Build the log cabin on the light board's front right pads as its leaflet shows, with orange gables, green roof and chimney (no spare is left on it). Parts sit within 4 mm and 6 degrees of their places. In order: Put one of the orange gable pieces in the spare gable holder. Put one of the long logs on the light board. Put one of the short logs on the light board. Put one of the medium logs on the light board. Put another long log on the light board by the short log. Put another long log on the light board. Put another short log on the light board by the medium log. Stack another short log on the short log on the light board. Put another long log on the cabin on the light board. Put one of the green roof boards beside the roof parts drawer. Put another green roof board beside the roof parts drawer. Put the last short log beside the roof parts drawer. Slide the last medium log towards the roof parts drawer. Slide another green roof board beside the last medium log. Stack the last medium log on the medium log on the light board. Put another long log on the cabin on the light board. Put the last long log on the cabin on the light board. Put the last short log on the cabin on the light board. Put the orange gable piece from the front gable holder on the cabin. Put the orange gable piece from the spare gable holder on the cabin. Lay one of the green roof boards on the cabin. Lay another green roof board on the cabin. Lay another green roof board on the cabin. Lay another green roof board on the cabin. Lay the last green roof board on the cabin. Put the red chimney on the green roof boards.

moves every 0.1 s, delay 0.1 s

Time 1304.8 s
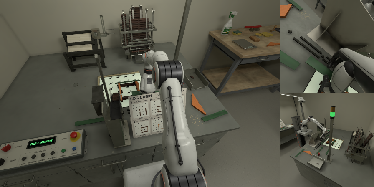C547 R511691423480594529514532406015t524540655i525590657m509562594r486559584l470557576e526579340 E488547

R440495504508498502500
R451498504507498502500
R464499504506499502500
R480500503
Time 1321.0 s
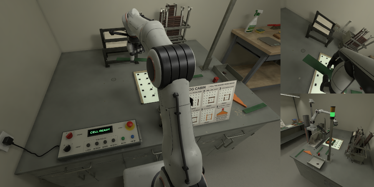C547 R489624439501599487501513599015t525540655i525590656m509563593r486560583l469558575e520551314 E488547

R500487506504488502500
R500495502502495502500
R501499500
R501499499
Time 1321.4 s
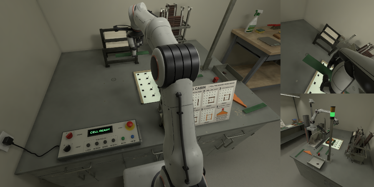C547 R489618442502600493480507598015t525541655i525590656m509563595r486559584l470558576e522551314 E488547

hold
B500497500
B500489500
B500478500
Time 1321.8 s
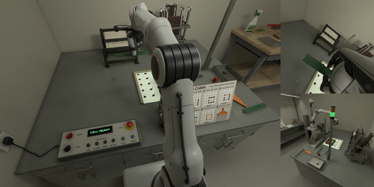C547 R489618442501600493480507598015t525541655i525590656m509563595r486559584l470558576e522551314 E488547

B500466500
B500456501
B500448501
B500443500
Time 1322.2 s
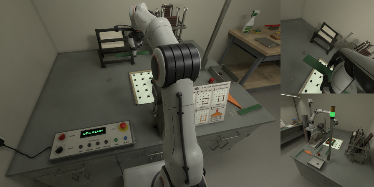C547 R489618442501600493480507598015t525541655i525590656m509563595r486559584l470558576e526551315 E488547

B500438500
B500435501
B500436501
B500437501
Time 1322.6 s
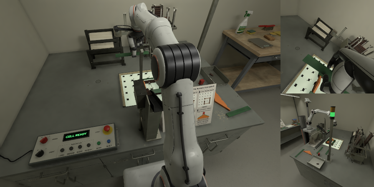C547 R489618442501600493480507598015t525541655i525590656m509563595r486559584l470558576e522551314 E488547

B500442500
B500449500
B500457500
B500466500
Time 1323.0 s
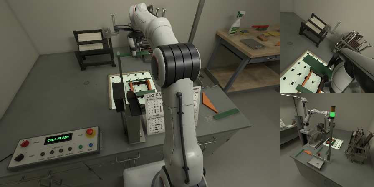C547 R489618442501600493480507598015t525541655i525590656m509563595r486559584l470558576e522551314 E488547

B500477500
B500489500
hold
hold
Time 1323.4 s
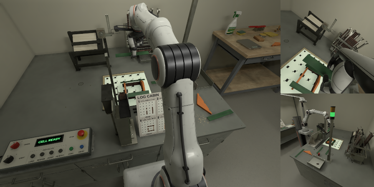C547 R489618442500600493480507598015t525541655i525591656m509563595r486559584l470558576e522551314 E488547

hold
hold
R501512503499500500500
R500527507497500499500
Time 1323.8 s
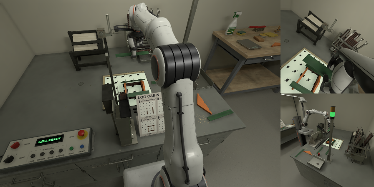C547 R489618442501600493480507598015t525541655i525590656m509563595r486559584l470558576e522551314 E488547

R499545512495500499500
R499554516495500499500
R500562517495500499500
R500564517495501499500
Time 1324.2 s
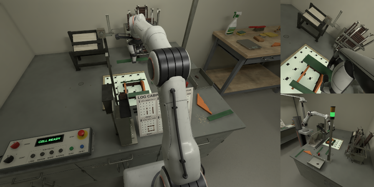C547 R488636447503599486480514597015t525541655i525591656m509563595r486559584l470558576e520559324 E488547

R499565516496501499500
R499565515496500499500
R499563514497500500500
R500557513498501500500
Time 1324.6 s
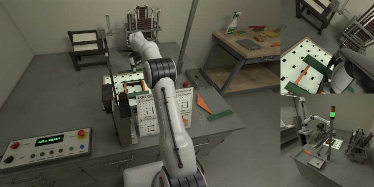C547 R488665454505597477481523595015t525541655i525591656m509563595r486559584l470558576e517577338 E488547

R500544510
R500530506
R500513503
R501502501501500500500
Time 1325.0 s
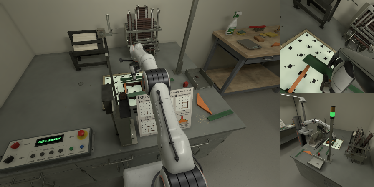C548 R488686458505597474482526595015t525541655i525591656m509563595r486559584l470558576e516593345 E488547

Rt499503499i501496499l500500501
hold
R500499499
R499500500498499501500
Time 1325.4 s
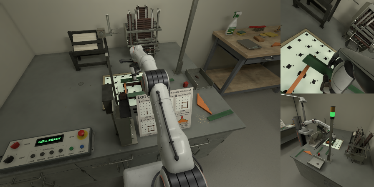C547 R488686459505597475482526595015t525540655i525590656m509563595r486559584l469558577e516593345 E488547

R499501500495499501500
R499503500493499501500t500505498i500496499
R499502499494499501500t501506498i500496499m500500499l501500499
R500504498t501507497i500495498m500500498r499501498l501501498
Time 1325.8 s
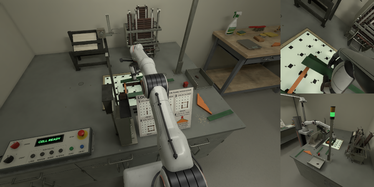C547 R487687459504595469480531593015t524540655i525590656m509563595r486559584l469558577e516603348 E488547

R501506497t501508497i501494498m500501497r499501497l500501497
R501509498m500501496
R501511498r500501497l500501498
R501511499
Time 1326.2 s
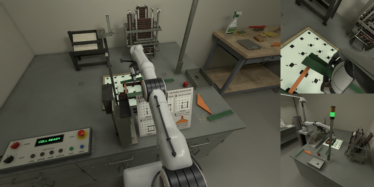C547 R487690459504594466480534592015t524540655i525589656m509564592r485560582l469559574e516609349 E488547

R501507499
R501503499
Rm500500499r500501499l500500499
hold
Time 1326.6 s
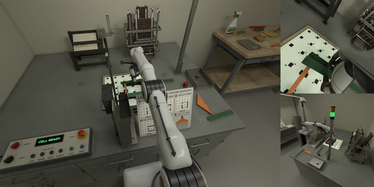C547 R487693459504594466480534592015t524540655i525589656m509564590r486561580l468559573e516611350 E488547

hold
Rt501504499i501497499
Rt500501500i500499500m500500501r500499500l500500501
Rt500499500i500501500
Rt500498500i500502500
Rt500497500i500502500
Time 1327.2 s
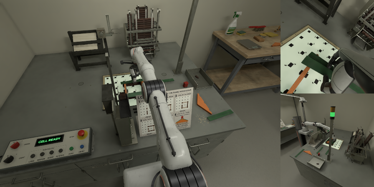C547 R487693459504594466480534592016t524540655i525590656m509564590r486560580l468559573e516611350 E488547

Rt499496500i499503500
Rt499493500i498508500m500499505r500499505l502498503
Rt500496500i499507500m500499508r500498505l501499505
Rm500500508r500496507l502497507
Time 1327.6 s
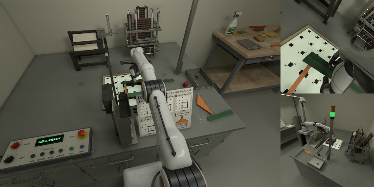C547 R487694459504594466480534592026t523533655i524598657m509563595r486559583l469558576e516611350 E488547

Rm500500508r500498508l500499505
R500499498m500499507l500500504
Rr500501505l500500502
Rm500499503r500500503l501500502
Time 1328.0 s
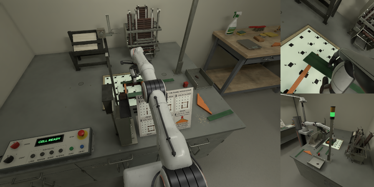C547 R487694459504594466480534592026t524533655i524599657m509562603r486557591l469557581e516610350 E488547

hold
Rm500500501l501500502
Rl500499502
R501496499
R501490499l500499501
R501489498
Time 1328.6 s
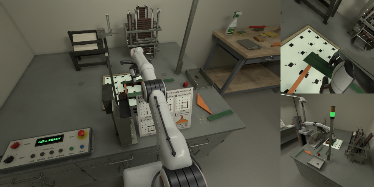C547 R487693459504594466480534592026t524533655i524599657m509562605r486557593l469556584e516610350 E488547

R501493498
hold
hold
hold
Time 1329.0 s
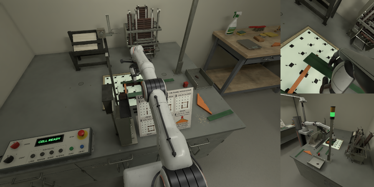C547 R487691459504594466480534592026t524533655i524599657m509562605r486557593l469555585e516609349 E488547

hold
hold
R500499498
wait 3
R501491498
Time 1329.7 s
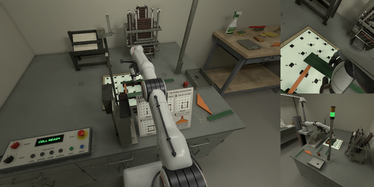C547 R487691458504594466480534592026t524533655i524599657m509562605r486557593l469555585e516609349 E488547

R503483498499501500500
R514481497498507499500
R528487493497514497500
R545491489495521495500
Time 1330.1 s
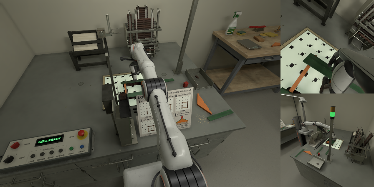C547 R489686458503594465484535592026t524533655i524599657m509562606r486557593l469555585e517606349 E488547

R557493486494528492500
R563497483494531491500
R565500480494531491500
R566505477494531491500
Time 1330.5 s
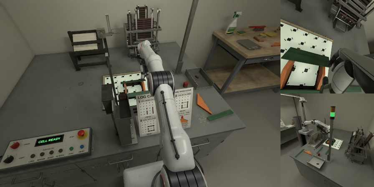C547 R511683453496591458524541588026t524533655i524599657m509562606r486557593l469555585e523595347 E488547

R564508476494530491500
R563510474495529491500
R562511473496529491500
R562511472496530490500
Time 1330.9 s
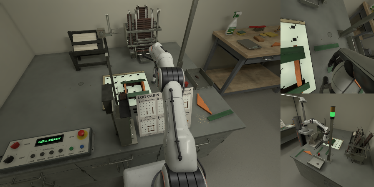C547 R542687441484589457569542559026t524533655i524599657m509562606r486557593l469555585e534589345 E488547

R561510472497529490500
R561510471498529490500
R561509470498529490500
R560509470498529490500
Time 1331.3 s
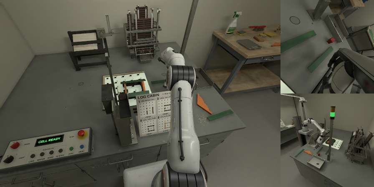C547 R565691431477590463590534526026t524533655i524599657m509562606r486557593l469555585e541587344 E488547

R559510469499529489500
R559510468499529489500
R559510467500529490500
R558510467500529490500
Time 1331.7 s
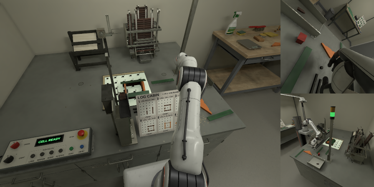C547 R591695419475593473596521483026t524533655i524599657m509562606r486557593l469555585e552589343 E488547

R557509466501529489500
R557509466501528488500
R556509466501528489500
R555509466502528489500
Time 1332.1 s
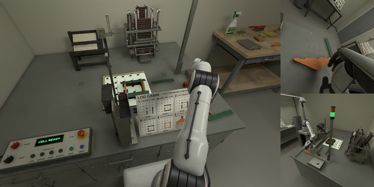C547 R620700404481597487579507439026t524533655i524599657m509562606r486557593l469555585e567594340 E488547

R554509465503528489500
R552508466503527489500
R546507469502524490500
R535505475502518492500
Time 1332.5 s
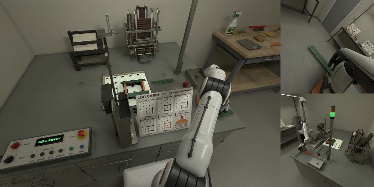C547 R641704392492600497551502414026t524533655i524599657m509562606r486557593l469555585e576599337 E488547

R523503483502512494500
R511501491501506496500
hold
hold
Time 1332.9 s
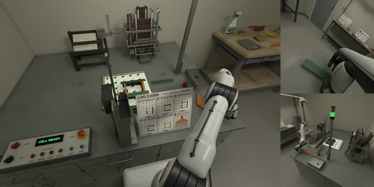C547 R653706384500600501532501405026t524533655i524599657m509562606r486557593l469555585e582603335 E488547

hold
hold
hold
R499498500
R498498500
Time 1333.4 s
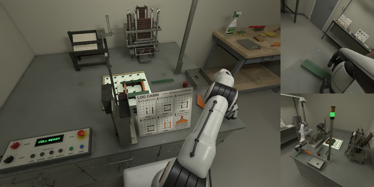C547 R653706384500600500533500405026t524533655i524599657m509562606r486557593l469555585e582603335 E488547

hold
hold
R500499499
R500500499
R501506500
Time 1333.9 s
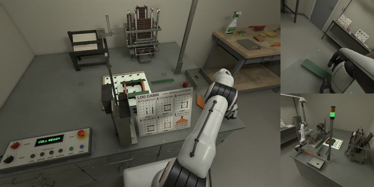C547 R652706384500600500533500405026t524533655i524599657m509562606r486557593l469555585e582603335 E488547

R501512501
R501514501
R500512500
R499508499
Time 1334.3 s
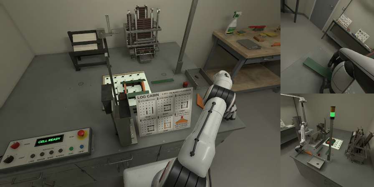C547 R653711385500600500533500405026t524533655i524599657m509562606r486557593l469555585e582608336 E488547

R499505499
hold
hold
hold
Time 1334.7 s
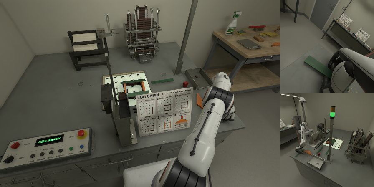C547 R653714385500600500533500405026t524533655i524599656m509562606r486557593l469555585e582610336 E488547

Rt500507499i500495500
hold
Rt500506500
Ri501495500
hold
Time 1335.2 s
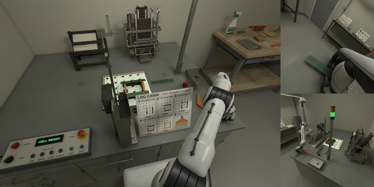C547 R653714385500600500533500405017t524539654i524595656m509562605r486557593l469555585e582610336 E488547

Rt500497500i500499500
Rt500500499i500499499m500500498r500501499l501500499
Rt500503498i500497498m500499495r500500496l501501496
Rt501505498i501496498
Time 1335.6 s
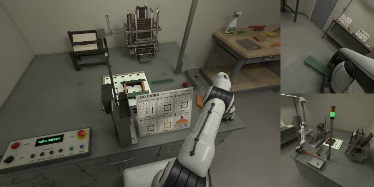C547 R653714385500600500533500405017t524538654i524593656m509562604r486557593l470555584e582610336 E488547

Rm500500495r500500496l501501496
Rt501505499i501494499m500500495r500500496l501501496
Rr500500496
Rm500500496r500501496l500501497
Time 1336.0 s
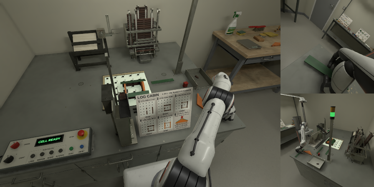C547 R653714385500600500533500405015t524540654i525592655m509561599r486557588l470557579e582610336 E488547

Rt501506498m500500496r499501496l500501497
Rm500500496r499501496l500501497
Rm500500496r499501496l500501497
R499495499
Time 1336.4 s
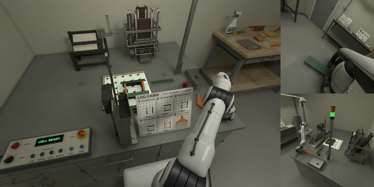C547 R653714385500600500533500405015t524540654i525591656m509561593r486557583l470558575e582610336 E488547

R500487499m500502498r500502498l500501498
R498479500500499500500
R495475502499498501500
R485476507499493502500t500505499m500501499r499502499
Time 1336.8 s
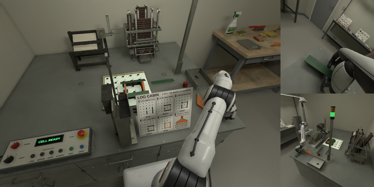C547 R653709385500600500533500406016t524540654i525591656m509563590r486559580l469559573e582606335 E488547

R472480514498486502500
R458482520497480503500
R449483524497477503500
R445483525497475503500
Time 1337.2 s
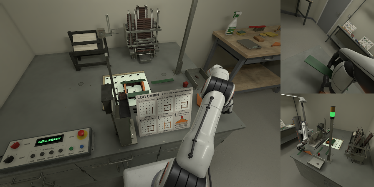C547 R641700391497600498551499414016t524540655i525591656m509564589r485561579l469560573e574595337 E488547

R444482525498474502500
R444481525500475502500
R443481524500475503500
R442481523500474503500
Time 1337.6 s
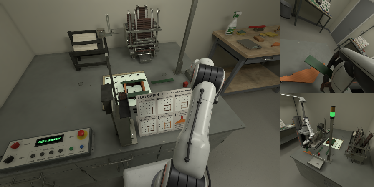C547 R617693402496600493580499440016t524540655i525591656m509564589r485561579l469560573e559580337 E488547

R443481522500474503500
R443481520500473503500
R443480519501473503500
R441480517501474503500
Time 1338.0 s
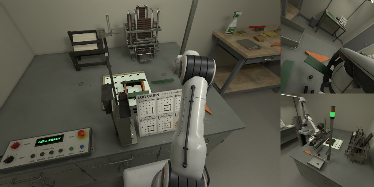C547 R589684414496599490598502482016t524540655i525591656m509564589r485561579l469560573e542566331 E488547

R441481513501475502500
R439482510502475502500
R439483506502475503500
R440485502502476503500
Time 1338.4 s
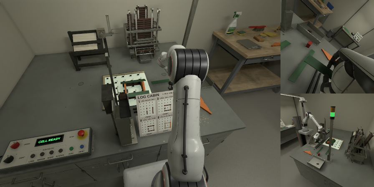C547 R566677419498599490599504517016t524540655i525591656m509564589r485561579l469560573e534560325 E488547

R445486500503479503500
R453488499503482503500
R466491499502487503500
R480495499501492502500
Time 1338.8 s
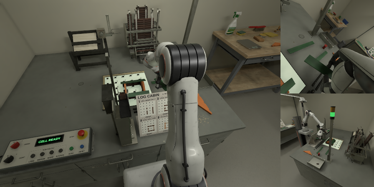C547 R542671420499600492587505548016t524540655i525591656m509564589r485561579l469560573e527552317 E488547

hold
hold
hold
hold
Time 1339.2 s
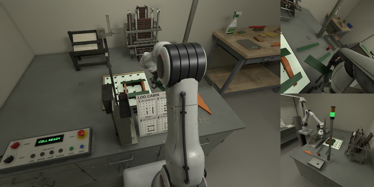C547 R537670420498600493584506555016t524540655i525591656m509564589r485561579l469560573e526551314 E488547

R500499499500500501500
hold
B500493500
B500481500
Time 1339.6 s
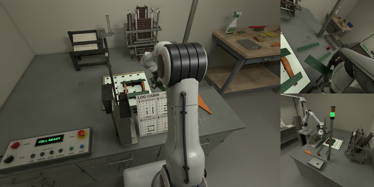C547 R537670420497600493584506554016t524540655i525591656m509564589r485561579l469560573e527551315 E488547

R503499500 B500468499
B499457499
B499449499
B499442499
